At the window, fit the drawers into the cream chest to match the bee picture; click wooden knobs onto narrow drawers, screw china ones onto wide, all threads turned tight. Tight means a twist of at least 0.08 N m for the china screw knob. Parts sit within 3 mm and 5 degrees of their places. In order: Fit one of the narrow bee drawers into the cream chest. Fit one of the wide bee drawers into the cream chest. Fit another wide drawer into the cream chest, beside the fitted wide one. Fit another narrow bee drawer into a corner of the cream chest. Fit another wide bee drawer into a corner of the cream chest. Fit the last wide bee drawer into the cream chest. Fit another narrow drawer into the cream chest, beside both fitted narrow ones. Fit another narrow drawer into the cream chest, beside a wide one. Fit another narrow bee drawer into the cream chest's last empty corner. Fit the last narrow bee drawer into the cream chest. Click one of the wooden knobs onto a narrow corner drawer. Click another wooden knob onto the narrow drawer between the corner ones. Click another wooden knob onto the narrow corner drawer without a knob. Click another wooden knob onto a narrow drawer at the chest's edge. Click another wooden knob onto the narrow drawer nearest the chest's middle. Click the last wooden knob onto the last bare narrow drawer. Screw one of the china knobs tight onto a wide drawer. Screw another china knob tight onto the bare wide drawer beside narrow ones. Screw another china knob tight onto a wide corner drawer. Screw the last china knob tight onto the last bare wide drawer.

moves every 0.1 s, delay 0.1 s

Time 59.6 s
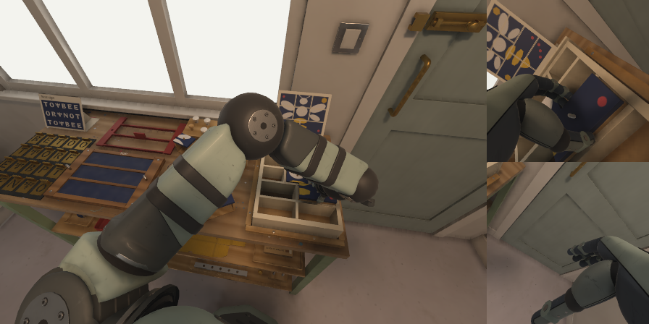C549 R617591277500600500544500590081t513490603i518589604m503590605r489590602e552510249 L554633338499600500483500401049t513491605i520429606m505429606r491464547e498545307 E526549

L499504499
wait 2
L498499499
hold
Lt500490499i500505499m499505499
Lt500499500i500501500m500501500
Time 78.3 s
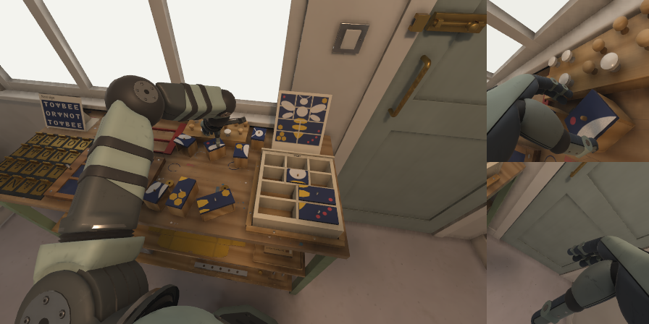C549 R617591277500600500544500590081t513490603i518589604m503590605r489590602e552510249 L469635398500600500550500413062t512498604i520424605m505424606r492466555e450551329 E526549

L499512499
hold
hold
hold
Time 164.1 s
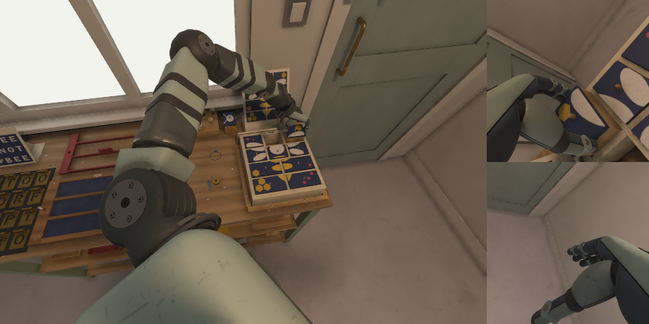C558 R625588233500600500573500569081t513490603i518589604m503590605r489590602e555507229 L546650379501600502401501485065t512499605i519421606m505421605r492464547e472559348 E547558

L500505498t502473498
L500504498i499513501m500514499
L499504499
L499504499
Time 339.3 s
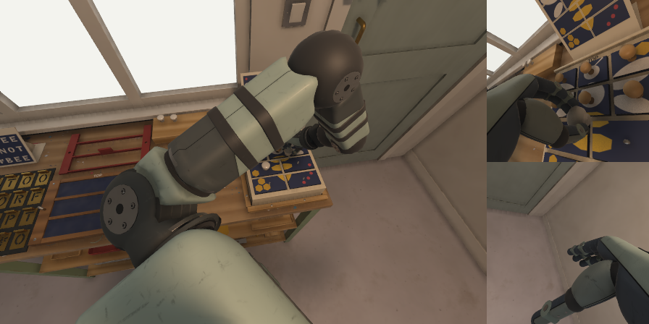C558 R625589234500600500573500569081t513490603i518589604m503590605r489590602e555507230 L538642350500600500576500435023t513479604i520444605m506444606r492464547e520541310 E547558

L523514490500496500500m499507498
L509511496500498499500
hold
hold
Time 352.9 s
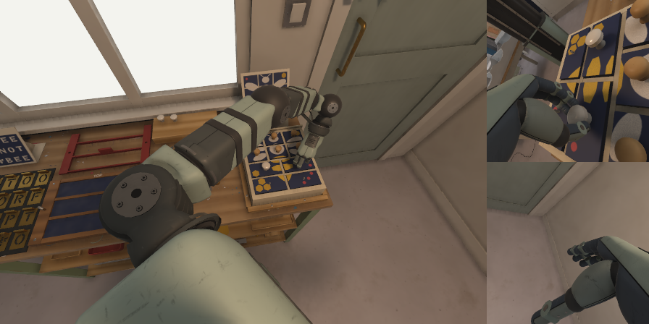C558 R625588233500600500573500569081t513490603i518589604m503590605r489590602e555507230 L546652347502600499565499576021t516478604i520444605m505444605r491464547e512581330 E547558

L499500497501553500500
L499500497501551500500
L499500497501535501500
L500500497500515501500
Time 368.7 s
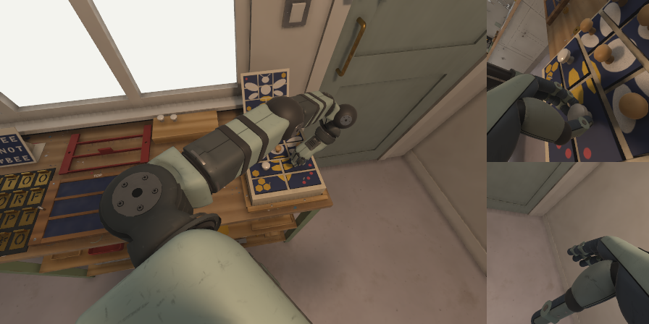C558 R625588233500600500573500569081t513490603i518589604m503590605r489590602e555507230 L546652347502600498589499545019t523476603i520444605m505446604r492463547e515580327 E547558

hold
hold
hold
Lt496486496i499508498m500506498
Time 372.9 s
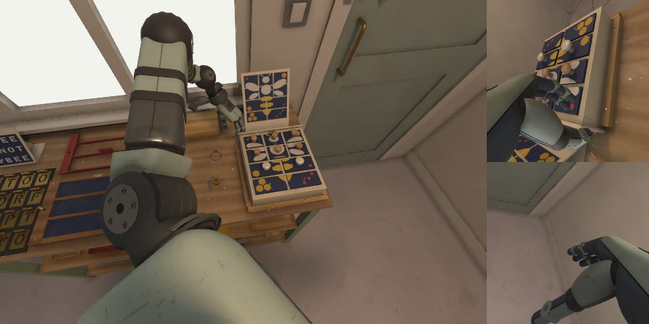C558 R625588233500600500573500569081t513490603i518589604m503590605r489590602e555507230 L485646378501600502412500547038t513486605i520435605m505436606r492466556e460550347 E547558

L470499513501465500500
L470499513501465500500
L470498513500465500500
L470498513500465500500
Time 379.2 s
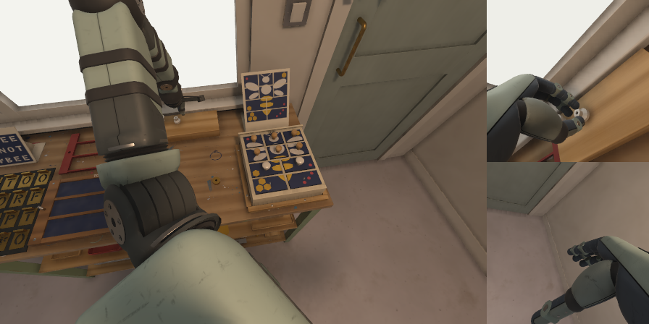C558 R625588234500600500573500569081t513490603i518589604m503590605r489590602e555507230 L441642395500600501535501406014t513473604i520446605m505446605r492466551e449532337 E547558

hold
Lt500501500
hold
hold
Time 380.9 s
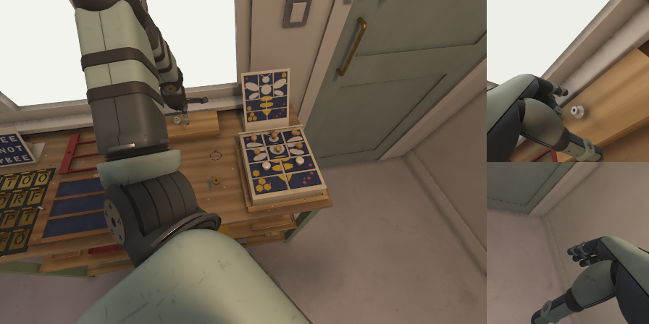C558 R625588234500600500573500569081t513490603i518589604m503590605r489590602e555507230 L442642393500600500535500406057t513509604i514414605m505463567r492467555e449532337 E547558

hold
L500504503498505507500t500495501i500501500
L499509508496511513500t501492501i500504501
L500511511495514518500t500489501i500507501
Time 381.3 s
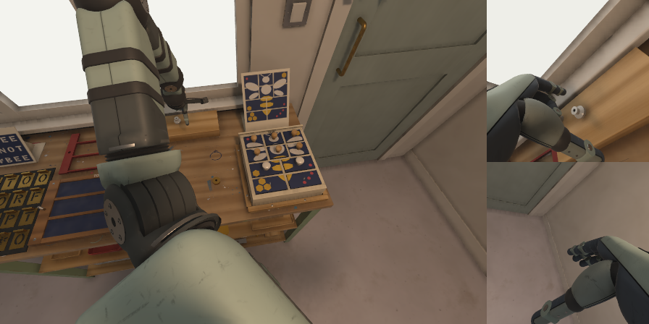C558 R625588234500600500573500569081t513490603i518589604m503590605r489590602e555507230 L442643394497600499533500406059t512509603i513412604m505464563r492467555e451532338 E547558

L501510510495515520500t500489500i500509501
L501509509496516522500t500489500i500510500
L500509507498517522500t500489500i500510500
L499510506499517522500t500493500i500511500
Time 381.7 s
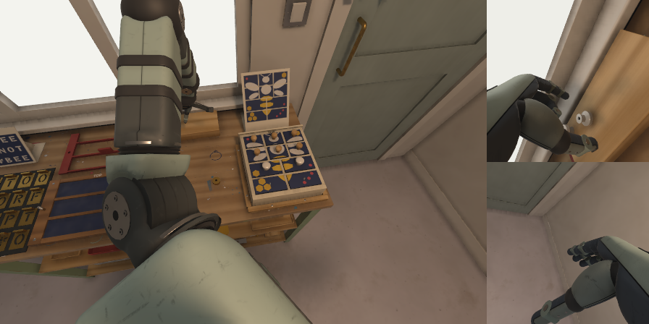C558 R625588234500600500573500569081t513490603i518589604m503590605r489590602e555507229 L440648399465594497509500400038t513494604i513424605m505464563r492467555e466541344 E547558

L499511506500517522500t500494500i500506500
L497512506502516521500i500505500
L495513505503515520500t500497500i500504500
L491514503502511514500t501486498i501516498m500500498r500499499
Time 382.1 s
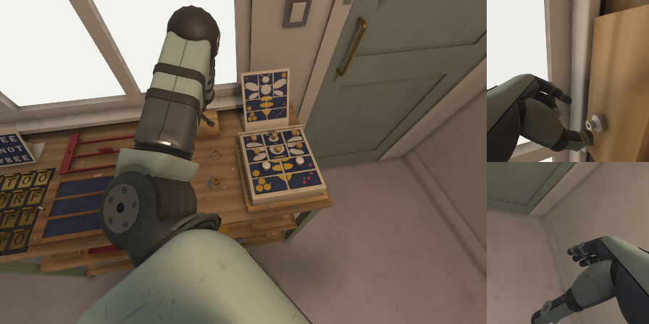C558 R625588234500600500573500569081t513490603i518589604m503590605r489590602e555507230 L439652402441581507488500401027t513488604i513432605m505464563r492467555e475550346 E547558

L489513502502507508500t500499500i500502500m500500499r500500501
L491508501501503504500
Lm500500501
hold
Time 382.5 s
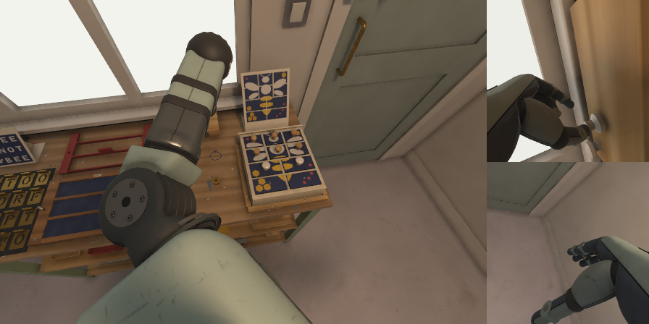C558 R625588233500600500573500569081t513490603i518589604m503590605r489590602e555507230 L435657404431571517476500403020t513483604i513438605m505464562r492466555e479559347 E547558

L500498498t500502500
L499499498t500501500
L495504499
L490510500
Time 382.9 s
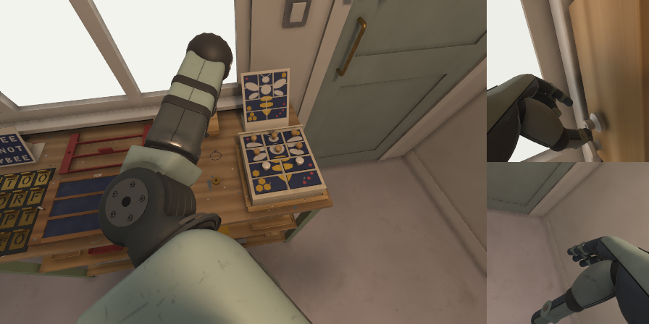C558 R625588234500600500573500569081t513490603i518589604m503590605r489590602e555507230 L434657404431571517477500403024t512486604i513435605m505464562r492467556e479560347 E547558

L487513500
L487513500
L489511501
L490509501
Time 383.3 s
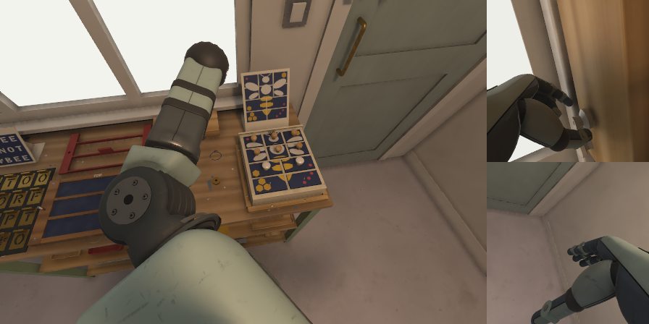C558 R625588233500600500573500569081t513490603i518589604m503590605r489590602e555507230 L430662404431571516477500403024t512486604i513435605m505464562r492467556e477565348 E547558

hold
L498500499
hold
hold
L499500499t500496500i500503500
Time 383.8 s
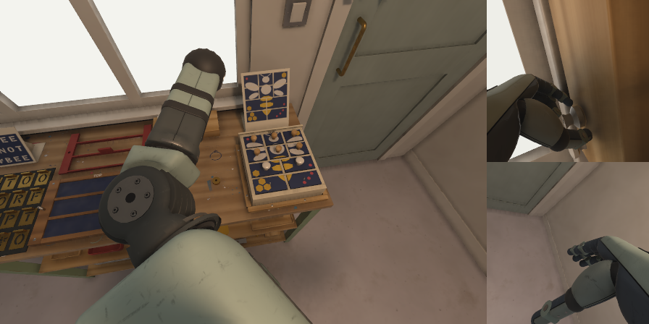C558 R625588233500600500573500569081t513490603i518589604m503590605r489590602e555507230 L428665405431571516477500403024t512486604i513435605m505464562r492467556e475568349 E547558

Lt500495500i500504500
L499500499t500495500i500504500
Lt500495500i500504500
Lt500496500i500504500
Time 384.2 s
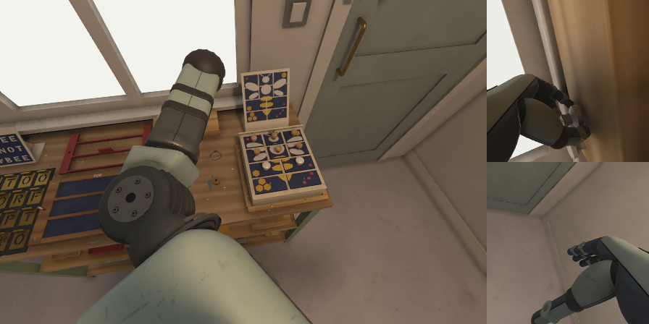C558 R625588233500600500573500569081t513490603i518589604m503590605r489590602e555507230 L427665405431571516477500403018t513482604i513439605m505464562r492467556e475568349 E547558

L500499499t500496500i500504500
Lt500499500i500501500
Lt501486496i501514496m500500499r500499498
Lt503473490i504526490m500500497r500500497
Lt504469487i505530487
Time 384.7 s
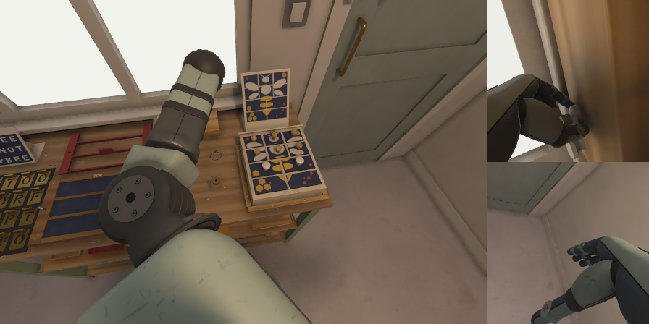C558 R625588234500600500573500569081t513490603i518589604m503590605r489590602e555507230 L427665405431571516477500403013t513478604i513442605m505464562r492466555e475568349 E547558

Lt503472488i502528488m500500497r500500498
L501501498500500499500t505470487i500530486m500500497r500500498
Lt506472488i502529487r500500498
Lt507475490i502526489m500500497r500500498
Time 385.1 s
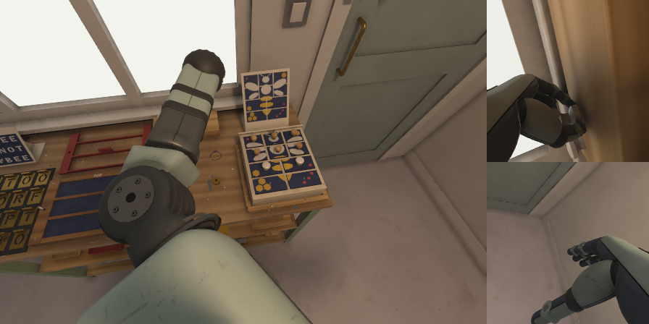C558 R625588234500600500573500569081t513490603i518589604m503590605r489590602e555507230 L427665405431571517477500403011t510477604i515443605m505463557r492466552e475568349 E547558

Lt507477492i502523492r500500498
Lt505480493i501520493m500500497r500500498
L500497499t503483494i501518494r500500498
L500489499500500498500t503484495i500517495r500499498
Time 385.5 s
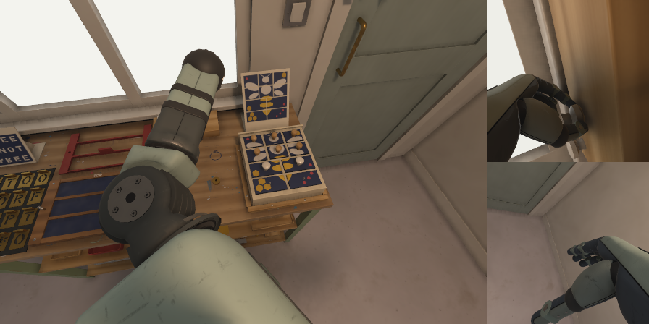C558 R625588234500600500573500569081t513490603i518589604m503590605r489590602e555507230 L427665405432571517477500403011t513477604i514443605m505463555r492466549e475568349 E547558

L500478498499499495500t502485495i501516495m500499499
L503471493497498488500i502515496m500499499
L506471487496497482500t501485496r499499499
L510480480496497478500
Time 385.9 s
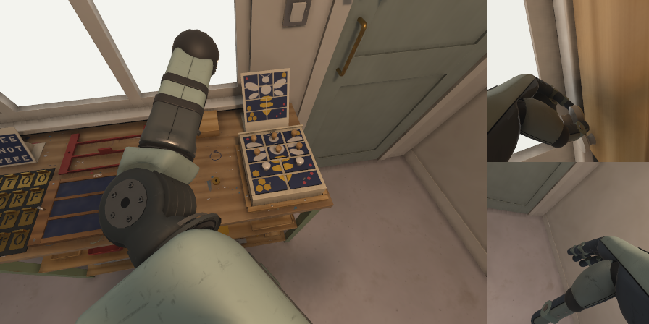C558 R625588233500600500573500569081t513490603i518589604m503590605r489590602e555507229 L428657403440579513478500402012t515477604i512442605m505463553r492465548e472558348 E547558

L514491477495497476500t500484496i502517495
L516497475495497474500r500499499
L516499476495496473500
L515499476496496472500t501484495i503515495
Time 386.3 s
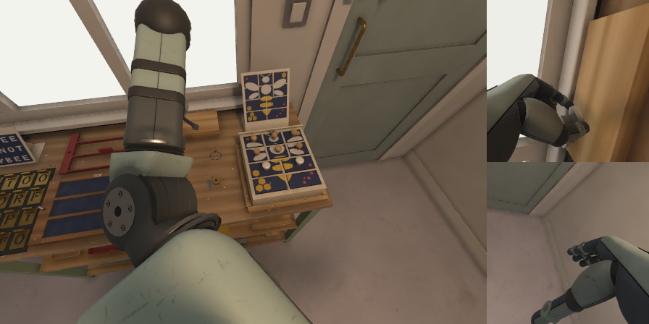C558 R625588234500600500573500569081t513490603i518589604m503590605r489590602e555507230 L436654394470595505483500401013t514478604i512443605m505463553r491464547e462545345 E547558

L514499476496496471500t500485496i502514496
L514499476496497471500
L514500476497497472500
L515501475497497472500
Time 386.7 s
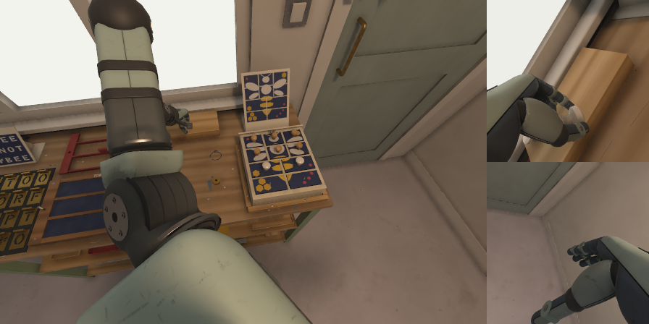C558 R625588234500600500573500569081t513490603i518589604m503590605r489590602e555507230 L443654385511599499488500401013t513478604i512443605m505463553r491464546e447542342 E547558

L515503476498497472500
L512511479498496473500
L509521483498496474500
L504530490498497475500
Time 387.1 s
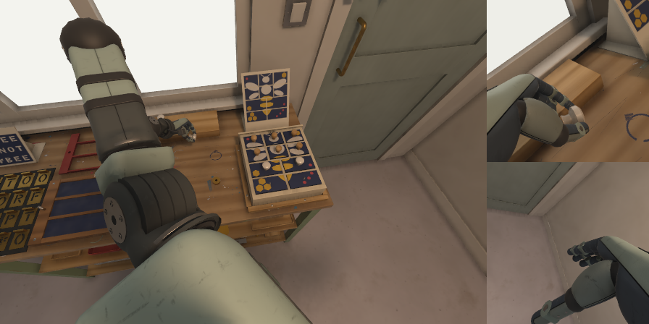C558 R625588234500600500573500569081t513490603i518589604m503590605r489590602e555507230 L450657376547588497493500400013t513478604i512443605m505463553r491464546e432550340 E547558

L500533495499498478500
L497530497500498485500
L498523498500498492500
L500512499500499497500
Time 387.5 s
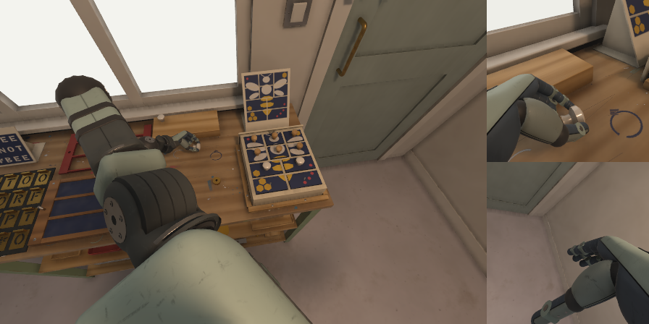C558 R626588234500600500573500569081t513490603i518589604m503590605r489590602e556507230 L451669374569572497496500400013t513478604i512443605m505463553r491464546e416572333 E547558

L501504499500500499500
hold
hold
hold
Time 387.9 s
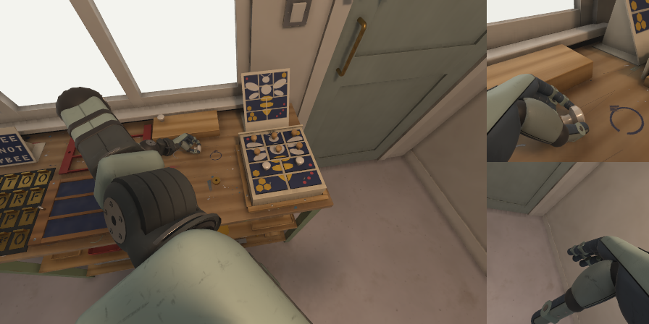C558 R625588234500600500573500569081t513490603i518589604m503590605r489590602e556507230 L451671375571571497496500400013t513478604i512443605m505463553r491464546e413577331 E547558

hold
Lt500485496i503514496
hold
L499499499
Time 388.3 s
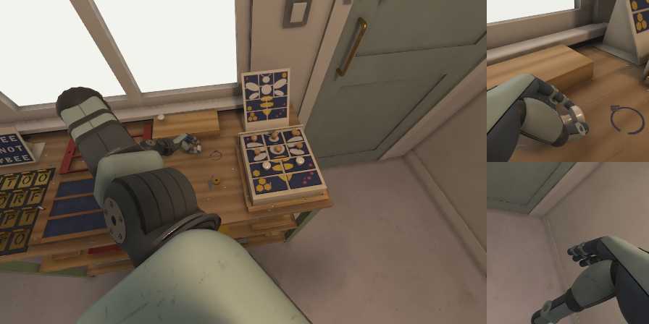C558 R625588234500600500573500569081t513490603i518589604m503590605r489590602e556507230 L451671375571571497497500400013t513478604i513443605m505463553r491464546e413577331 E547558

hold
Lt501484495i501516495
hold
L500500499
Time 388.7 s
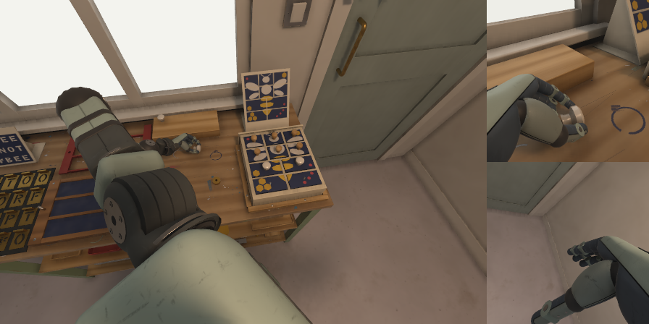C558 R625588234500600500573500569081t513490603i518589604m503590605r489590602e556507230 L451671375571571497496500400013t511478604i513443605m505463553r491464546e413577331 E547558

L500501499
L500503499
L500503498
L500503498
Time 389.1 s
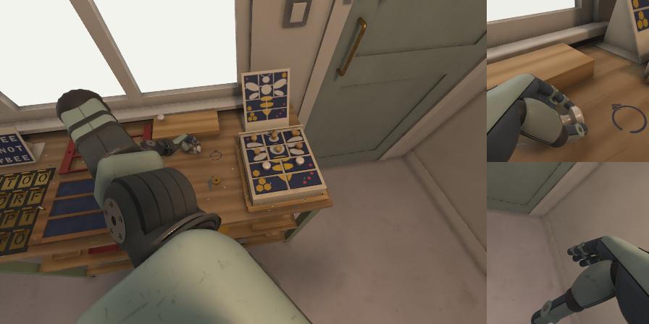C558 R625588234500600500573500569081t513490603i518589604m503590605r489590602e556507230 L451672375571571497497500400013t511478604i512443605m505463553r491464546e413578330 E547558

hold
L500499499
hold
hold
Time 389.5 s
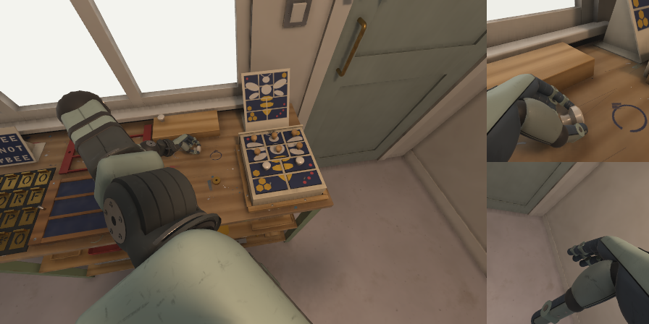C558 R625588234500600500573500569081t513490603i518589604m503590605r489590602e556507230 L451672375571571497497500400013t511478604i512443605m505463553r491464546e413578330 E547558

L500499498
hold
hold
Lt502487497i502513497
Lt501495499i501505499
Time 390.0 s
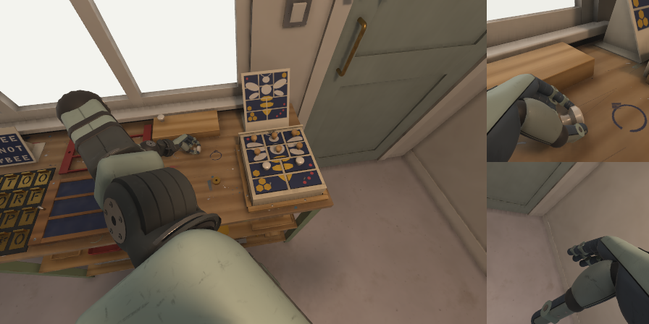C558 R625588234500600500573500569081t513490603i518589604m503590605r489590602e556507230 L451672375571571497497500400013t511478604i512443605m505463553r491464546e413578330 E547558

Lt500501500i500499500
hold
Lt500501500
Lt500501500i500499500
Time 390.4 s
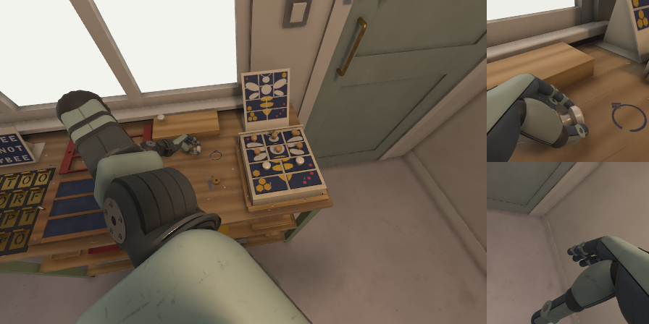C558 R625588234500600500573500569081t513490603i518589604m503590605r489590602e556507230 L451672375571571497497500400015t511480604i512441605m505463553r491464546e413578330 E547558

Lt500503500i500498500
Lt500507500i500493500m500501502r500501502
Lt501507500i500493500m500500505r500501504
Li500496500m500501506r500500505
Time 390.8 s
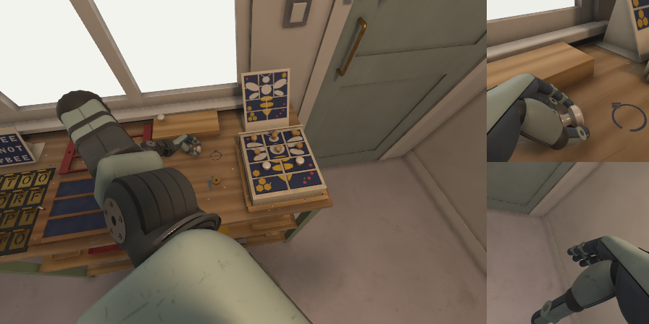C558 R625588234500600500573500569081t513490603i518589604m503590605r489590602e556507230 L451672375571571497497500400022t511484604i512436605m505463554r491464547e413578330 E547558

Lm500500505r500501505
Lm500500504r500501504
Lm500500503r500501503
Lr500501503
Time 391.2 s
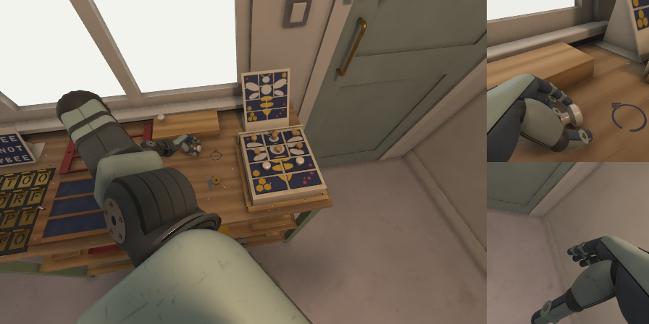C558 R625588234500600500573500569081t513490603i518589604m503590605r489590602e556507230 L451672375571571497497500400026t512487604i512434605m505463561r491465553e413578330 E547558

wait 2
L500498499
hold
L500498499
L495491499
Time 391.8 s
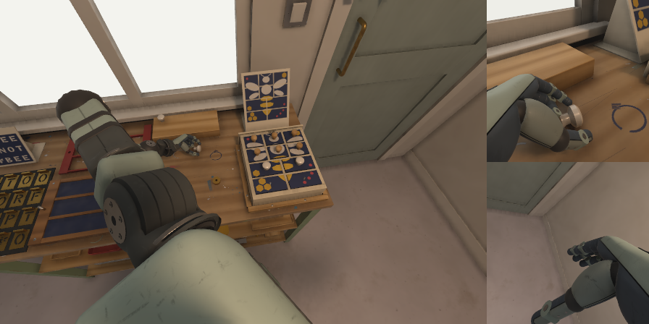C558 R625588234500600500573500569081t513490603i518589604m503590605r489590602e556507230 L451672375571571497497500400026t512487604i512434605m505464562r491466556e413578330 E547558

L490482499501500503500
L494478499501500515500
L503479500501500529500
L510482500501500538500
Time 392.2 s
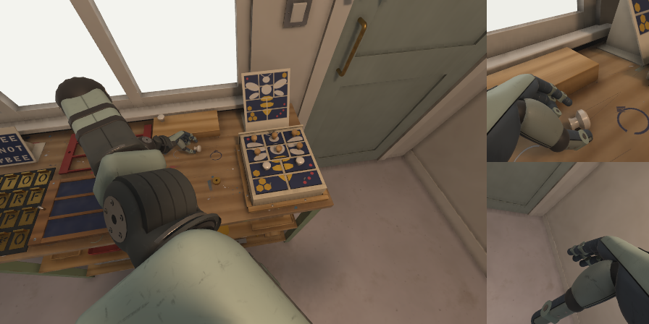C558 R626588234500600500573500569081t513490603i518589604m503590605r489590602e556507230 L448667375565576498497500400026t512488604i512434605m505464562r491466556e418570335 E547558

L512486499501500540500
L513490498501500540500
L513493498501500540500e584472514
L513496499501500538500e612490512
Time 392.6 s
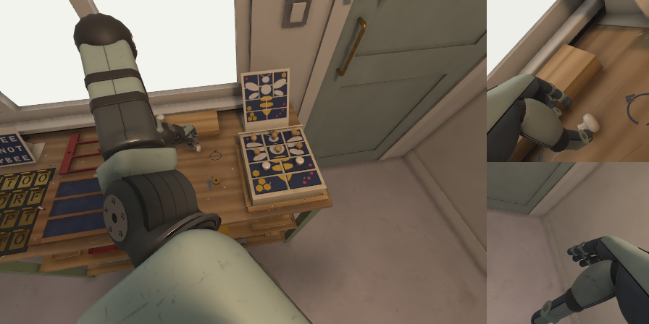C558 R625588234500600500573500569081t513490603i518589604m503590605r489590602e555507230 L451662375515599500497500400026t512488604i512434605m505464562r491466556e439547342 E547558

L516500499501501536500e620512503
L519504500501501537500e608531492
L518507500502500538500e592546483
L516508499502499534500
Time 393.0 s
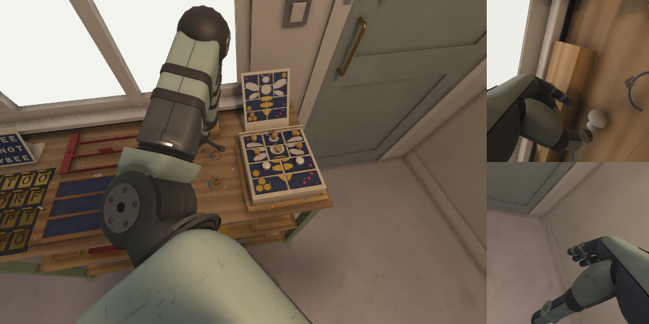C558 R625588234500600500573500568081t513490603i518589604m503590605r489590602e555507230 L454662374463593501495499400026t512488604i512434605m505464562r491466556e483550344 E547558

L514509498502499526500
L511507498502499516500
L505504499501499507500
hold
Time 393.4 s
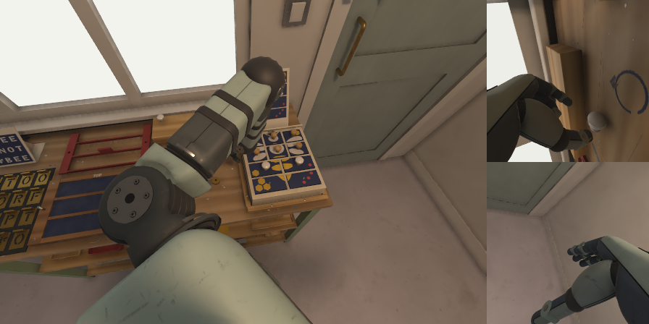C558 R625588233500600500573500569081t513490603i518589604m503590605r489590602e554507230 L459665374430571504496501400026t512488604i512434605m505464562r491466556e506567336 E547558

hold
hold
hold
L494505499
L488511500500501500500
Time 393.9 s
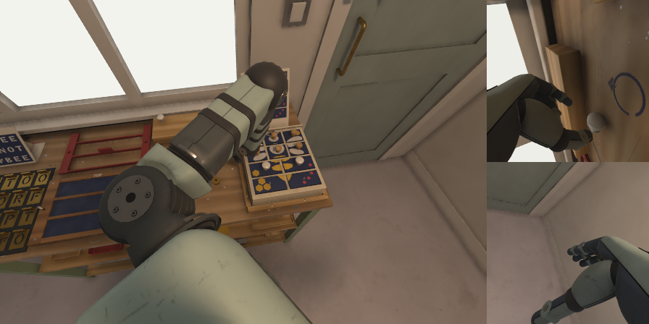C558 R625588234500600500573500569081t513490603i518589604m503590605r489590602e555507230 L459665374429571503496500400026t512488604i512434605m505464562r491466556e506567336 E547558

L485515500500502500500
L484515500
L486513500500501500500
L488510500
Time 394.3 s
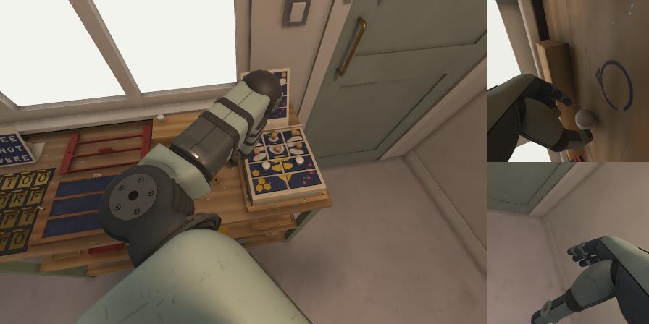C558 R625588233500600500573500569081t513490603i518589604m503590605r489590602e555507230 L454671375429571504495500400026t512488604i512434605m505464562r491466556e504573337 E547558

L493506499
hold
hold
hold
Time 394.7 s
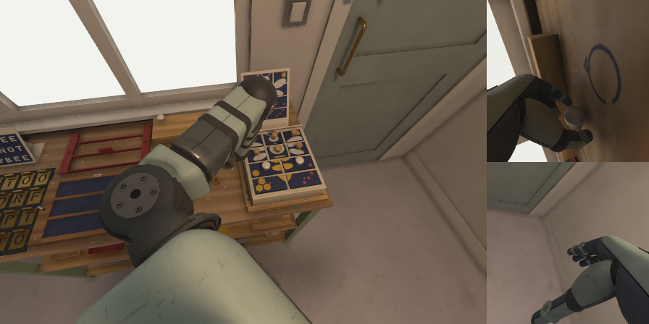C558 R625588234500600500573500569081t513490603i518589604m503590605r489590602e555507230 L451674375429571504494500400026t512488604i512434605m505464562r491466556e502576338 E547558

hold
L500498500t500498500i500502500
Lt500495500i500505500
Lt500491500i500508500
Lt500495500i500505500
Lt500496500i500505500
